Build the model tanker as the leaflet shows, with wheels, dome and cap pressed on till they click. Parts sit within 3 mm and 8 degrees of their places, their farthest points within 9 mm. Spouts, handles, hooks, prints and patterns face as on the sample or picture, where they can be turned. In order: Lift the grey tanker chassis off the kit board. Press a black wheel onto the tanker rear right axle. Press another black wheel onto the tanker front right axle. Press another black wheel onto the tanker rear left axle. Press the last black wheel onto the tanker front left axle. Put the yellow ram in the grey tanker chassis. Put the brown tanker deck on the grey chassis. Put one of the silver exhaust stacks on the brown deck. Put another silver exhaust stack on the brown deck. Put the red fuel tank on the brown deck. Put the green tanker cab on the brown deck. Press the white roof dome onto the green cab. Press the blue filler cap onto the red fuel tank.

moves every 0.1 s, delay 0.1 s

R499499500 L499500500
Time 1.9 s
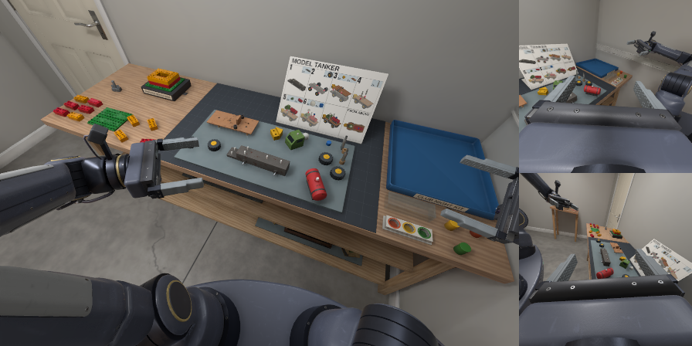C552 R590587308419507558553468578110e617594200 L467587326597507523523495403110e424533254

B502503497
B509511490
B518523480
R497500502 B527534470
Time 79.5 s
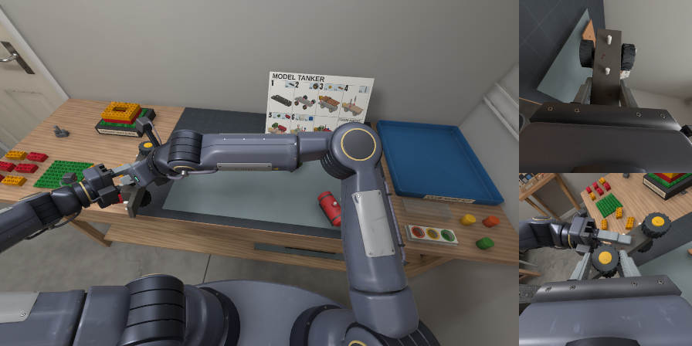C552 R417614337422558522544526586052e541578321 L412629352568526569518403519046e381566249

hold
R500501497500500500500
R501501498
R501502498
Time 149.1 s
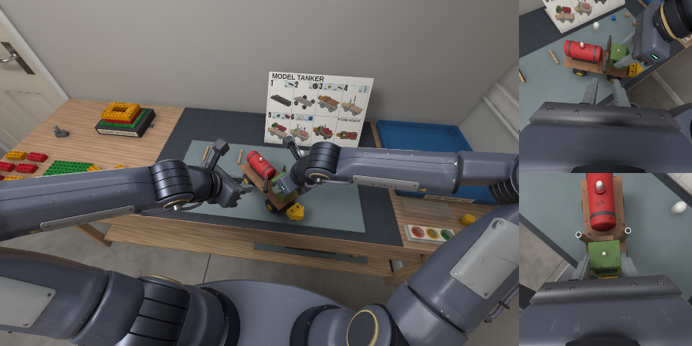C552 R515641346473589536580500560049e598565293 L489621334552571548568500427027e397549269

R501499499
hold
hold
hold
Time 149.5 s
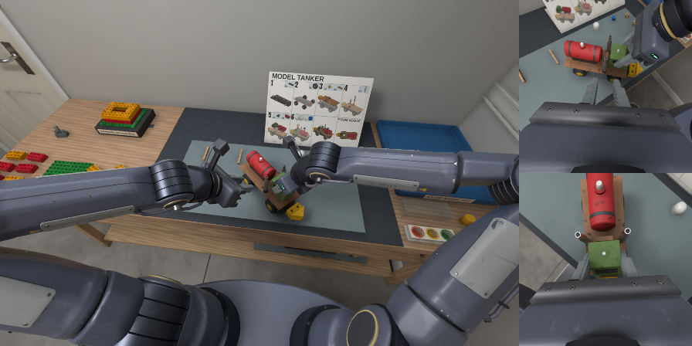C552 R515641346473589536580500560049e599565293 L489621334552571548568500427027e397549269

hold
R500500498
R501501498
R501503498500501499500
R501504499
R500505499
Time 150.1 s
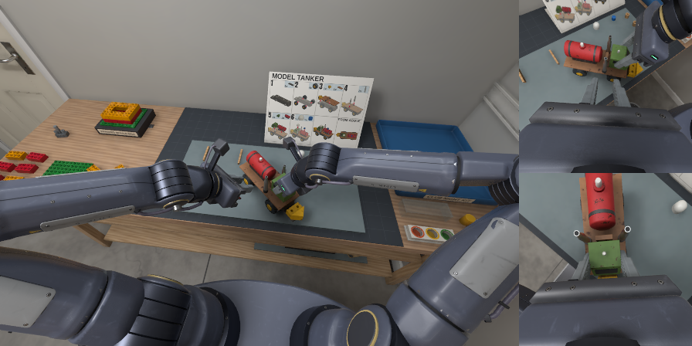C552 R516642346474589536580500560049e598565293 L489621334552571548568500427027e397549269

R500505499
R500505498
R500505499
R500504499
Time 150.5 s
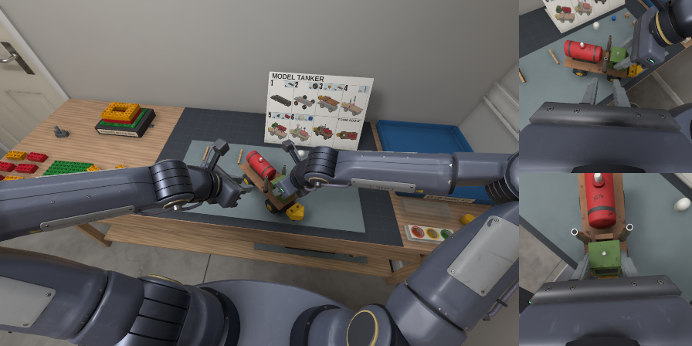C552 R516644346474589536580500559049e598565294 L489621334552571548568500427027e397549269

R500503499499500500500
R500499499
hold
hold
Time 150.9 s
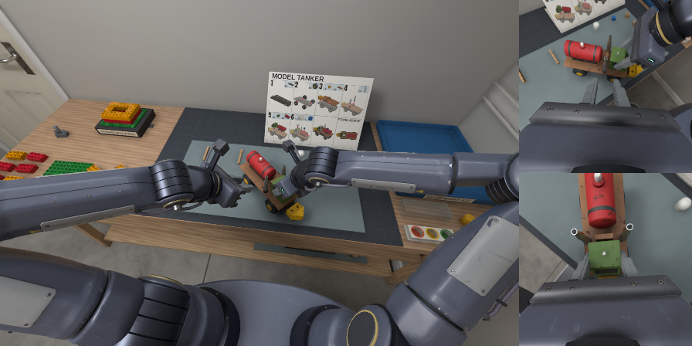C552 R516644346473589536580500560049e598566294 L489621334551571548568500427027e397548269

hold
hold
hold
R500500499500500500515
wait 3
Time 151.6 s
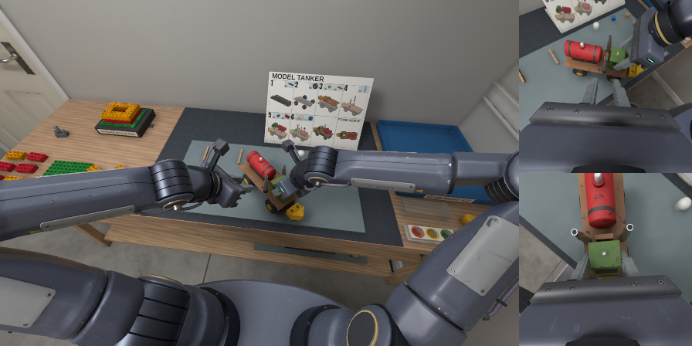C552 R515645346473590536580500560059e598566294 L489621334552571548568500427027e397549269

R501499499
hold
hold
hold
R500495499
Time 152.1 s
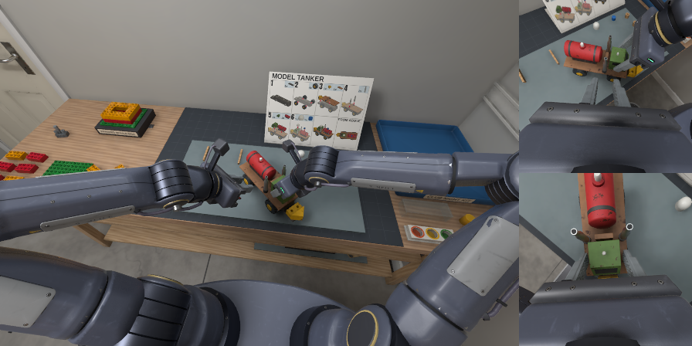C552 R516645346473590536580500560064e598566294 L489621334552571548568500427027e397549269

R500489499
R501480501
R502474504501500500490
R507470515503502501500
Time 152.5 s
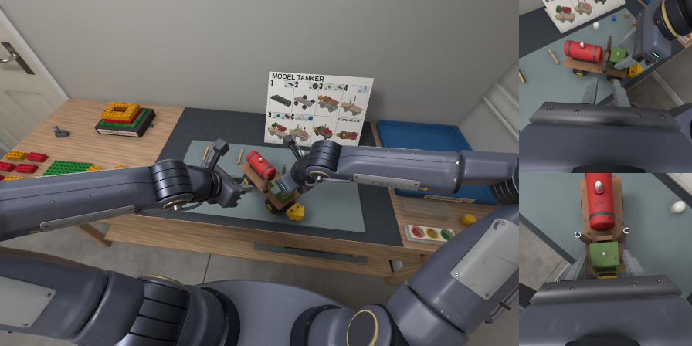C552 R516639346473589536580500560064e598564292 L489621334552571548568500427027e397549269

R514470527504504503500
R521475542506505504500
R526480552508506504500e510512502
R528489557509506505500
